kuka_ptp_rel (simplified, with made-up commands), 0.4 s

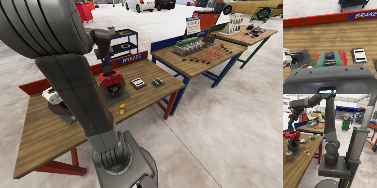R joints 19 19 80 13 47 -22, 587 -210 372, 58 -2 -81, -5 -100 -1, 27. Torso joints 509. Base. Head -36 47. Camera -104 -47 713, 56 -40 -73, -58 -81 0

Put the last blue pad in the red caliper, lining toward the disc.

PTP_REL {A1 -0.01, A2 0.35, A3 0.69, A4 0.22, A5 -1.01, A6 -0.32}
GRIP(0.0)
